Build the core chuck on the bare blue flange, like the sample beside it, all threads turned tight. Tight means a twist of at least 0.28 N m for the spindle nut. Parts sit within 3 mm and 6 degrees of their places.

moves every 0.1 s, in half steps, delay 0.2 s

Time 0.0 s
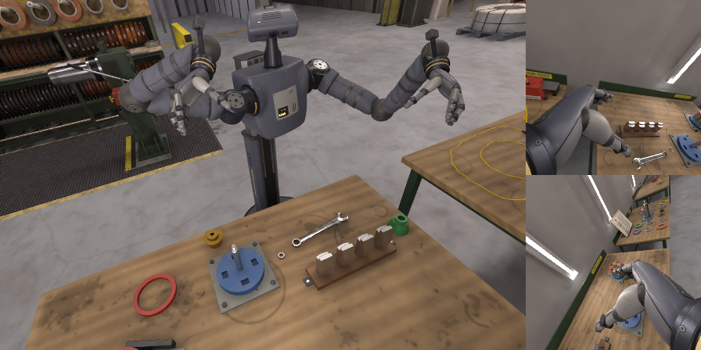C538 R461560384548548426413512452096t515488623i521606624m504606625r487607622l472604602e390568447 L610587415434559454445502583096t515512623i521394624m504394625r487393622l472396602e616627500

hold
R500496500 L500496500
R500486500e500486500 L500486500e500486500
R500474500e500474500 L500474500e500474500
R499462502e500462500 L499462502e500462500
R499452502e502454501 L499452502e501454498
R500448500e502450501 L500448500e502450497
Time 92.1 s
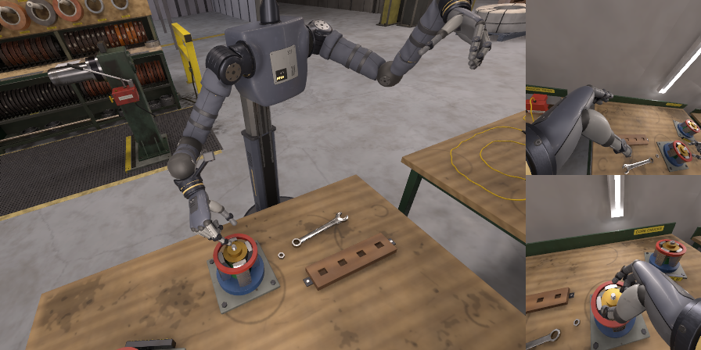C538 R466631355562578491488499401032t515514624i515580625m506543574r490540566l478539559e418625455 L610550415434559454445502583096t515512623i521394624m504394625r487393622l472396602e616589500

hold
R500502500
R501502498
hold
R500500500
hold
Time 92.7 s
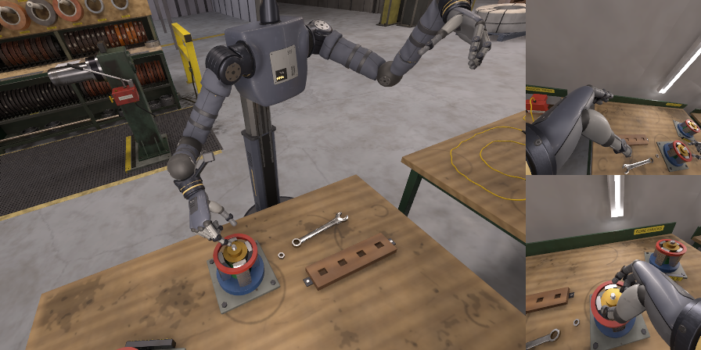C538 R466632355562578491488499401032t515514624i515580625m506543574r490540566l478539559e418625455 L610550415434559454445502583096t515512623i521394624m504394625r487393622l472396602e616589500

hold
Ri500501500
Rt500494501i500508501
Rt500485501i500517500
Rt500479500i500521499
Rt500481498i500516498
Ri500509498
hold
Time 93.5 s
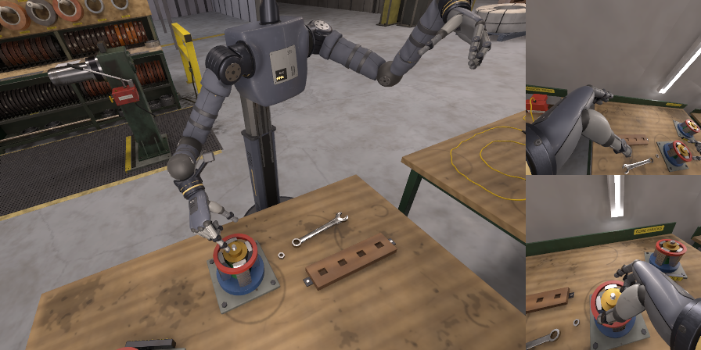C538 R466632355562578491488499401062t515495625i515601625m506543574r490540566l478539559e418625455 L610550415434559454445502583096t515512623i521394624m504394625r487393622l472396602e616589500

hold
hold
R506484502501500503500t500508501i500492502
R517468506502500508500t500511502i500488502
R550462515502500516500t500513501i500488501
R582472527502498523500t500511496i500489494
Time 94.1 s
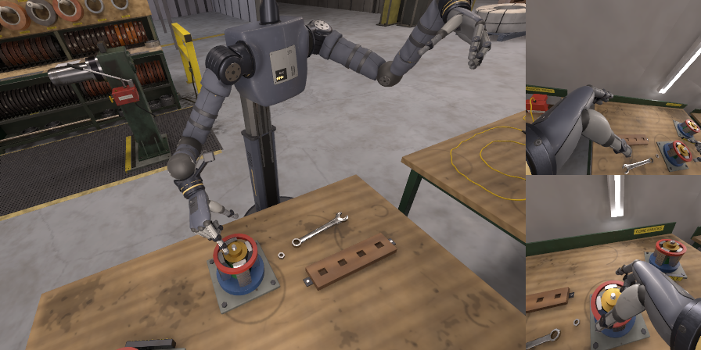C538 R466631355562578492488499401068t515490624i515603624m506543574r490540566l478539559e418625455 L610550415434559454445502583096t515512623i521394624m504394625r487393622l472396602e616589500

R604494534504498531500t500510492i500489489
R610520536505500537500t500511484i501488483
R596554529504500541500t500509486i501490488
R572586521504500541500t501511490i502490494
R543608514504498541500t500503498i500501500
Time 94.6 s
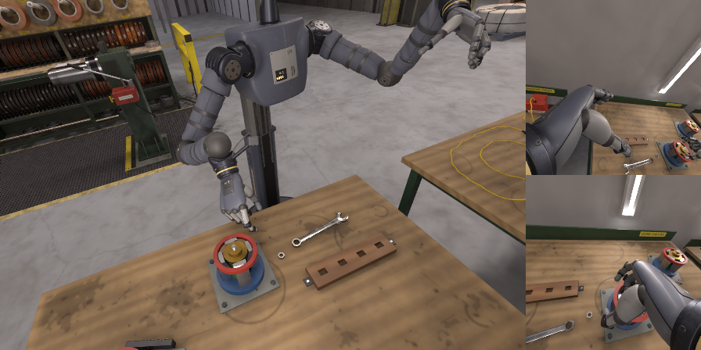C538 R488628362541591495489500401036t516511616i515580614m506543574r490540566l478539559e422623441 L610550415434559454444502583096t515512623i521394624m504394625r487393622l472396602e616589500

R522616507504498538500t501509497i501494497m500500498r500500498l501500499
R508612503504500531500t500504499i500496499m500500501r500500501l501500500
R503602502502500523500m500500501r500500501
R502576501500498514500l500500501
R502548501t501501501i500500501
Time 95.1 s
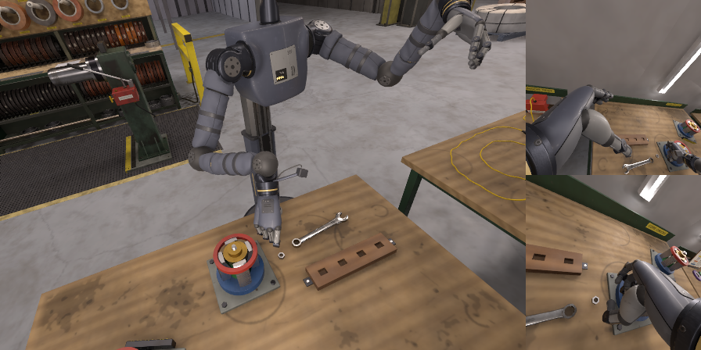C538 R498659365504600500489501401018t516523606i517570607m506543574r490540566l479539559e435627437 L610550415434559454445502583096t515512623i521394624m504394625r487393622l472396602e616589500

R500522500t501504499i501494498m500500499r500500499l500500499
R499506502t500501500i500500501m500501500r500501500l500499500
Ri500502500m500500501r500501500l500500501
Rm500500501r500500501l500500501
R500502500i500501500
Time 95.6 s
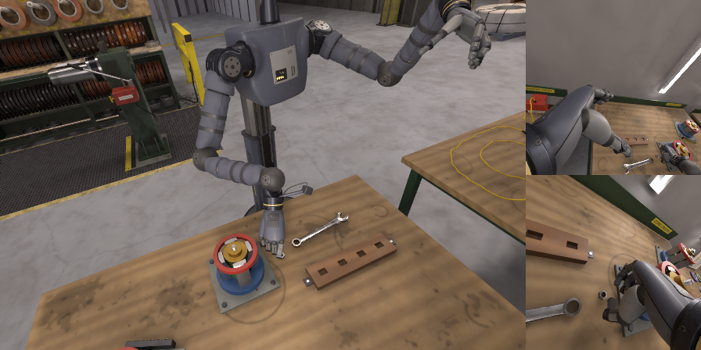C538 R498668365500600500490500401015t517525606i517568607m506544574r490540566l479539559e436628439 L610550415434559454445502583096t515512623i521394624m504394625r487393622l472396602e616589500

R500514500e499500497
R500528500500502500500e502502501
R499538497r500500499
R500544500
R500536500
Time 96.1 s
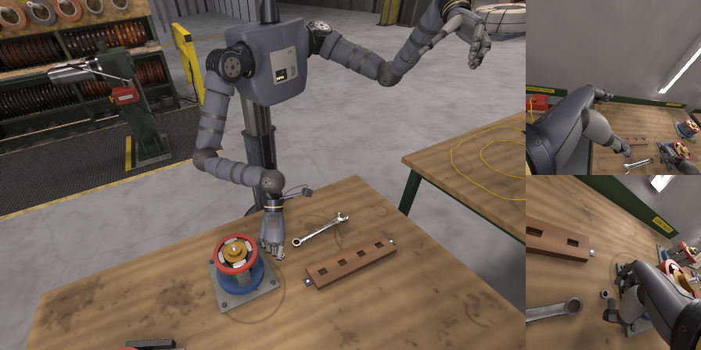C538 R498672365500600500489500401017t517524606i517570608m506544575r490540567l479539560e436629439 L610550415434559454445502583096t515512623i521394624m504394625r487393622l472396602e616589500

R500524500
R500510500
hold
hold
R500500500t501508500i501492500
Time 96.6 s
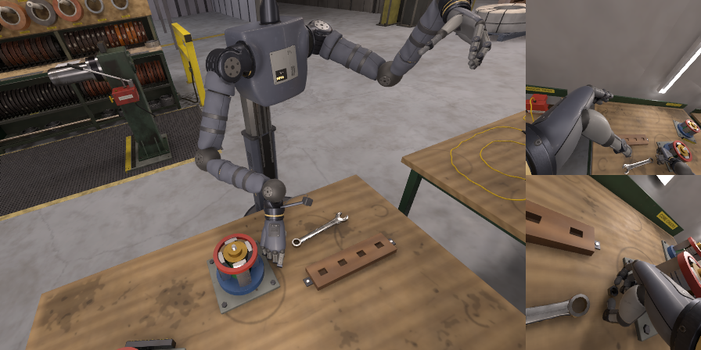C538 R498679364500600500489500401017t517524606i517570608m506544575r490540566l479539560e437630440 L610550415434559454445502583096t515512623i521394624m504394625r487393622l472396602e616589500

Rt501512500i501488500
Rt501504500i500499500l500500499
Rt500501499i500500499m500500498r500500499l500500498
Rt501503497i501497497m500500497r500500497l501500497
Rt500506497i501493497m500500497
R500496500m500500497r500500497l501501497
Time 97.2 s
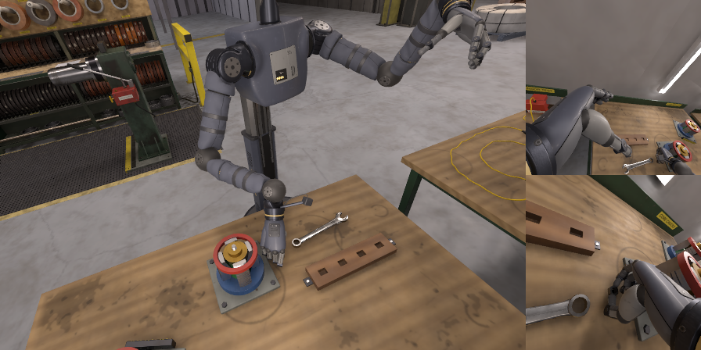C538 R498679364500600500489500401007t518532606i518564607m506544573r490540565l478539559e437630440 L610550415434559454445502583096t515512623i521394624m504394625r487393622l472396602e616589500

R500488500t500506498i501493498m500500497r500500497
R500474500m500500497r500500497l500500498
R500462500500498500500m500500497r500500497l500500498
R500444500502486501500t501507497i502492497m500500497l500500498
R500420500502466501500m500500497r500501497l500501498
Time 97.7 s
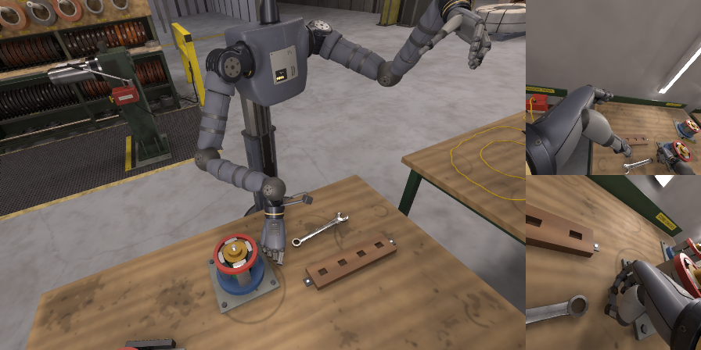C538 R498676364500600500489500401005t518533606i518563608m506544569r490540561l479540555e437629440 L610550415434559454445502583096t515512623i521394624m504394625r487393622l472396602e616589500

R494410498500450500500e437448461
R488414497500442500500m500500497l500501498
R479424491501438498500m500501498r499501499
R469432485501438498500
R458442480502438501500
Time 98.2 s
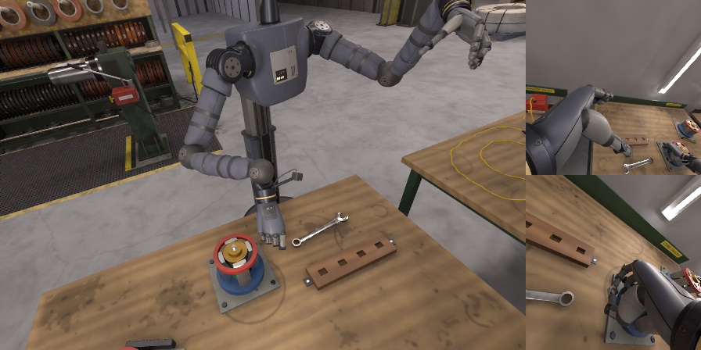C538 R496654364499600500528500404005t518533606i519562608m506544564r490541557l478541552e420615431 L610550415434559454445502583096t515512623i521394624m504394625r487393622l472396602e616589500

R449452476502438501500m500501499r500502499l500501500
R439464470501440498500
R429472466501440498500e462434492
R426476464501444498500
R427482465501452498500
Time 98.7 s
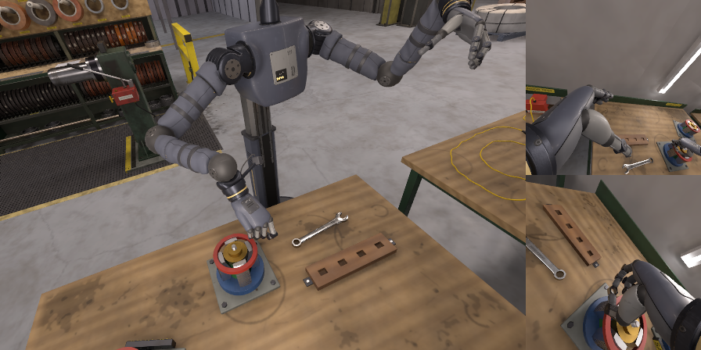C538 R484642359499600500573501431006t518533606i519562608m506545563r490543556l478542551e407596427 L610550415434559454445502583096t515512623i521394624m504394625r487393622l472396602e616589500

R442490472501468498500
R463500483500484500500
R483510494
R494516498
R500514500
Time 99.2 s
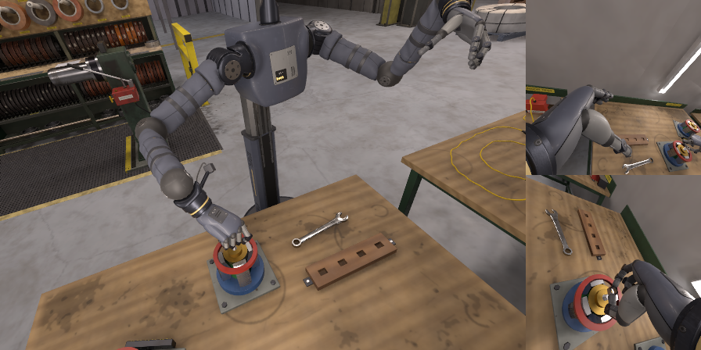C538 R467638351500600500592500462006t518533606i519562608m506545562r490543556l478542551e404590425 L610550415434559454445502583096t515512623i521394624m504394625r487393622l472396602e616589500

R500508500
R500502500
hold
hold
R500502500
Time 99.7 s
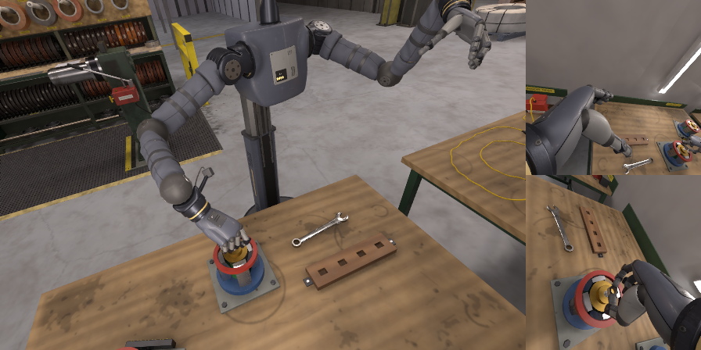C538 R467641351499600500592501462006t518533606i519562608m506545562r490543556l478542551e405591425 L610550415434559454445502583096t515512623i521394624m504394625r487393622l472396602e616589500

R498506499501500498500
R498508499
R498510499
R500510500
R502510501
R500506500
